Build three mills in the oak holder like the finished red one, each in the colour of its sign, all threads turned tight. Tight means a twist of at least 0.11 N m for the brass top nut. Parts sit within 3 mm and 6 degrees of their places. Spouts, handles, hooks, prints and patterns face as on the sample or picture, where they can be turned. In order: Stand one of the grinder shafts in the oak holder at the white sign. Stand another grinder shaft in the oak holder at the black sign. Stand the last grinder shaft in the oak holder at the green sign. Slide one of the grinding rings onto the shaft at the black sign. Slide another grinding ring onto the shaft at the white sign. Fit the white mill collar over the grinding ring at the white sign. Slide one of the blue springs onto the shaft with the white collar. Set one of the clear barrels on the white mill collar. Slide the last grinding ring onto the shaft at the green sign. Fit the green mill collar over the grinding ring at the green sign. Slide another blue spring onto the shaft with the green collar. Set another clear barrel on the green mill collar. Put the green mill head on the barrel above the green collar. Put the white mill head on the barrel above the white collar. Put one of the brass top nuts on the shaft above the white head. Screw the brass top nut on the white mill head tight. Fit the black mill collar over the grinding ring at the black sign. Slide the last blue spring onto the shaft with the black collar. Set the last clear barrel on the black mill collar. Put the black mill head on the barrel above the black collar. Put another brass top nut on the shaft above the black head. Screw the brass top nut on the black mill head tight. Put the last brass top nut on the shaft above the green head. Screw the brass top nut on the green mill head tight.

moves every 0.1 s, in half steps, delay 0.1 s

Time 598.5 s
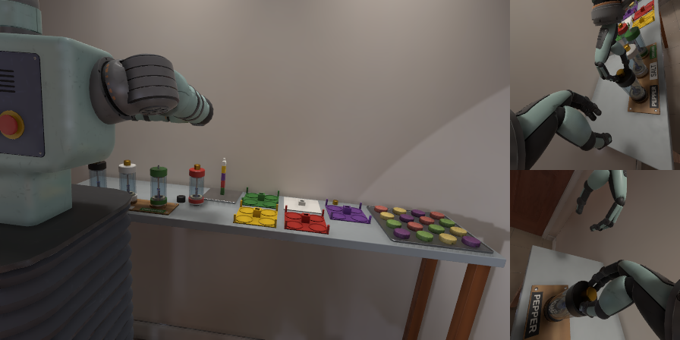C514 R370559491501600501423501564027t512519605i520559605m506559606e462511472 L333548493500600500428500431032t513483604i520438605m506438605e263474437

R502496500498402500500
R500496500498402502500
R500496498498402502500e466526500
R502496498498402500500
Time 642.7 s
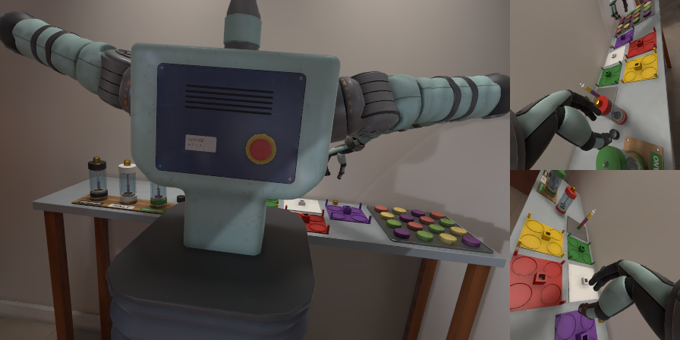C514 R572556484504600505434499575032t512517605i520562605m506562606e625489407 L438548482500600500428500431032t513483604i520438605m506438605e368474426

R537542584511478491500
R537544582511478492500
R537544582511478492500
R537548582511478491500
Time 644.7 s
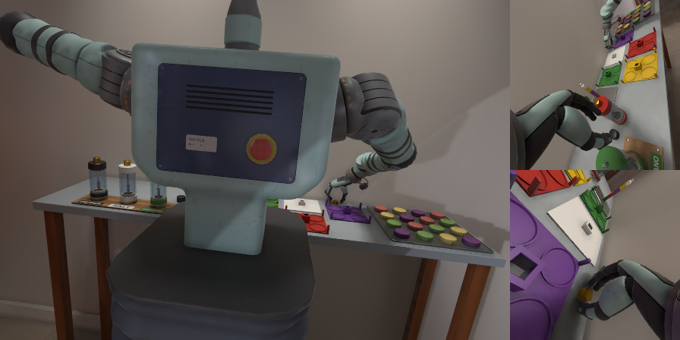C514 R592593526511596527409500540032t512517605i520562605m506562606e599527440 L438548482500600500428500431032t513483604i520438605m506438605e368474425

R499498496
Rt500503500i500498500m500496500
Rt500506500i500496500m500494500
hold
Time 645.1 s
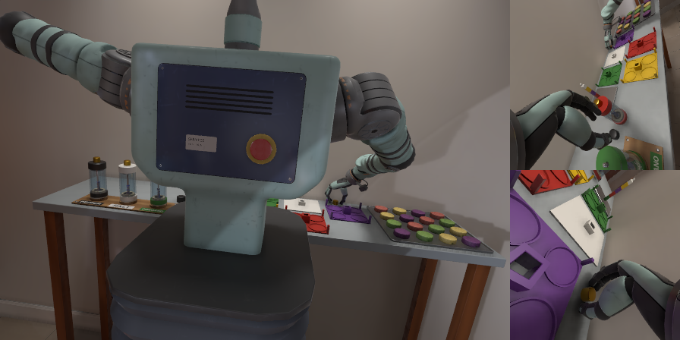C514 R592594526511596527409500540030t513518605i520561605m506560606e599527439 L438548482500600500428500431032t513483604i520438605m506438605e368474425

Rt500505500i500495500m500494500
Rt500505500i500495500m500494500
Rt500504500i500495500m500494500
Rt500500499i500495500m500499499
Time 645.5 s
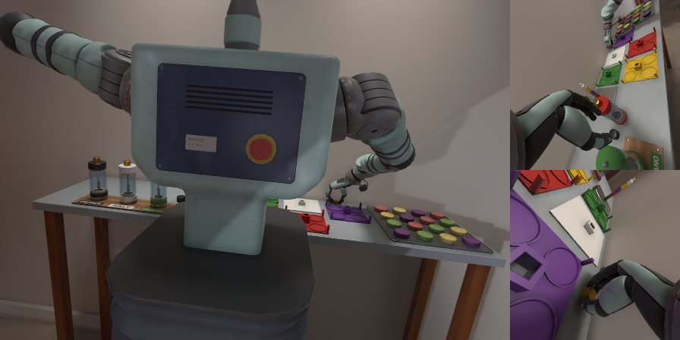C514 R592594526511596527409500540018t513524605i520556605m506553606e599527439 L438548482500600500428500431032t513483604i520438605m506438605e368474425

Rt500499500i500495500
Ri500495500
R502498498i500494500
Rt501506498i500498499m499497499
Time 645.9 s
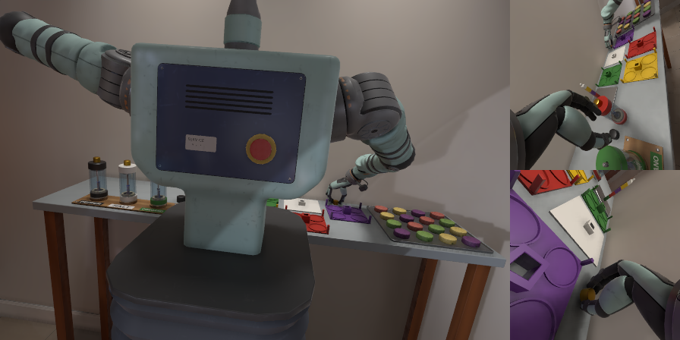C514 R592594526511596527409499540018t512522605i520553606m506553605e599527440 L438548482500600500428500431032t513483604i520438605m506438605e368474425

Rt501511497i499497498m499495499
Rt501515496i499496498m499494498
Rt501511497m500496498
Rt500508498i499496499m500497499
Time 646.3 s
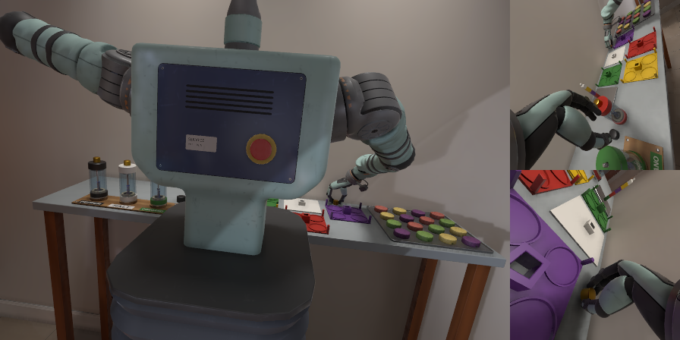C514 R592594526511596527409500540015t513525604i520553605m505552605e599527440 L438548482500600500428500431032t513483604i520438605m506438605e368474426

Rt501509498i499495499m500496499
Rt500507498i499496499m500496499
R500496498
R500486498
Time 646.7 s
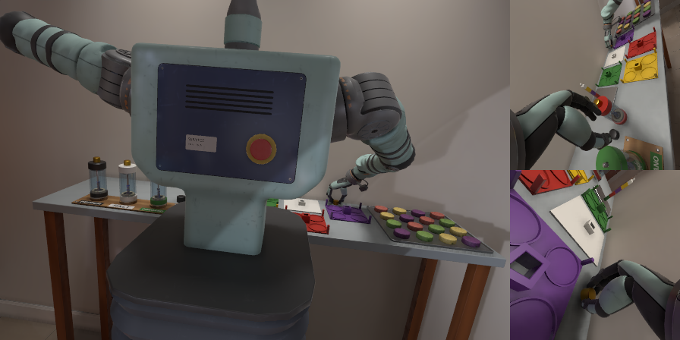C514 R592594526511596527409500540015t513524604i520553605m505552605e599527440 L438548482500600500428500431032t513483604i520438605m506438605e368474425

R499470496e518478496
R494450485
R488438469
R477432451t501509498i500495499m500496498
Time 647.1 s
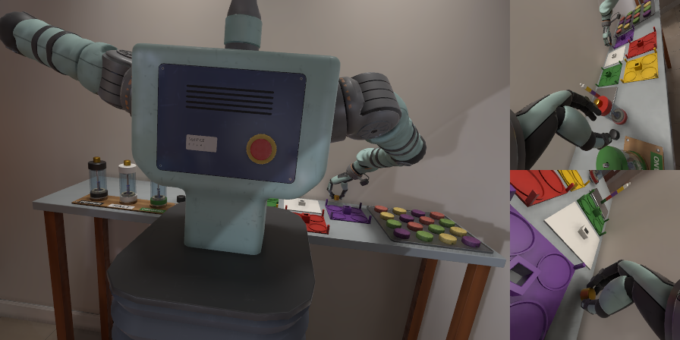C514 R590585523512596527409500541016t513524604i520553605m505552605e607520435 L438548482500600500428500431032t513483604i520438605m506438605e368474425

R471430435t501510498m500495498
R468434426500502500500t501512497i499494498
R464440422500506500500
R461444420498512502500
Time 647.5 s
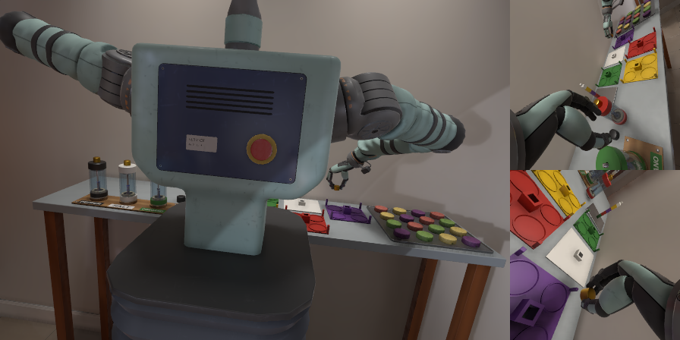C514 R584571508513595527410500543015t513524604i520552605m505552605e620507421 L438548481500600500428500431032t513483604i520438605m506438605e368474425

R461446420498518502500e528430450
R461448418500520502500
R461448416500522502500
R461450416498522500500
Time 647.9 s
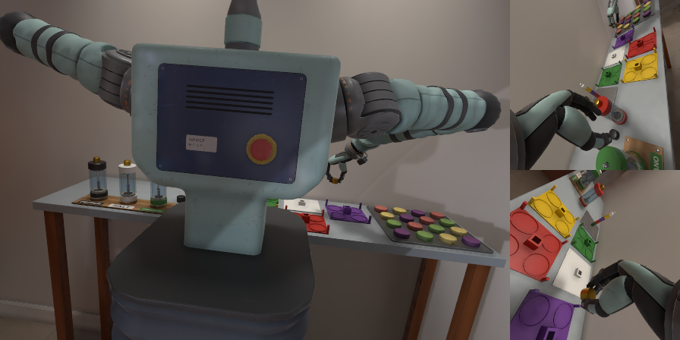C514 R576560490517595525417500556015t513524604i520553605m505552605e625493409 L438548482500600500428500431032t513483604i520438605m506438605e368474426

R461452418498520500500
R462454422500520502500
R466458426500520502500
R474468443498516500500
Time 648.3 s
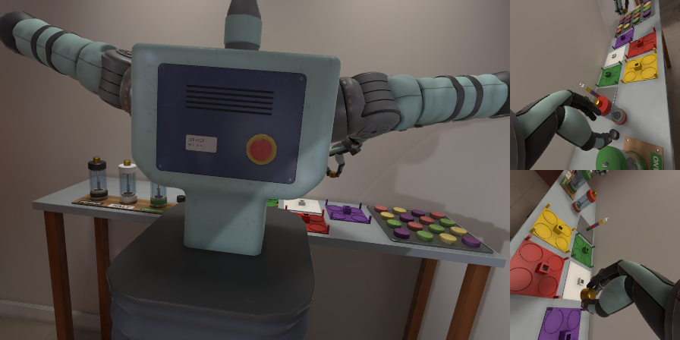C514 R569552475520595523426499567015t513524604i520553605m505552605e626487402 L438548482500600500428500431032t513483604i520438605m506438605e368474426

R481478462498510500500
R489488481500504500500
hold
Rt500509498i499496499
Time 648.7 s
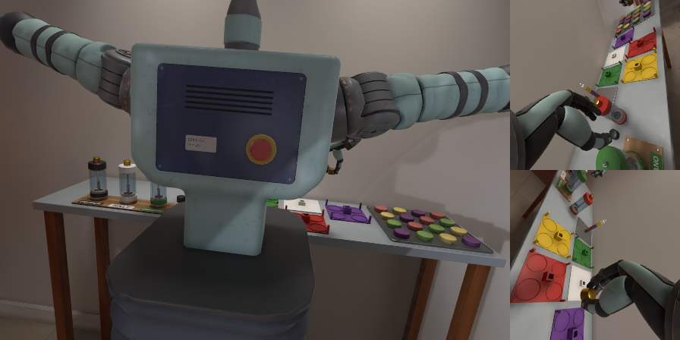C514 R565548468521596521430500572015t513524604i520553605m505552605e626484398 L438548482500600500428500431032t513483604i520438605m506438605e368474426

Rt500507498m500496498
hold
Ri500496499 B500505500
Rt500508498 B500513500
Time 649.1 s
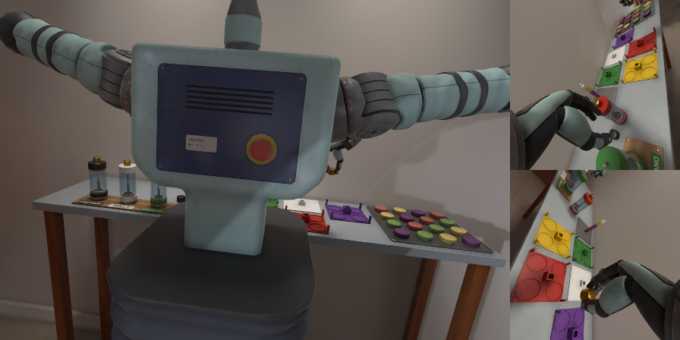C514 R565548468521596521430500571016t512524604i519553605m506551605e626484398 L438548482500600500428500431032t513483604i520438605m506438605e368474426

B500523500
B499532500
B499540500
R490494497 B499547500
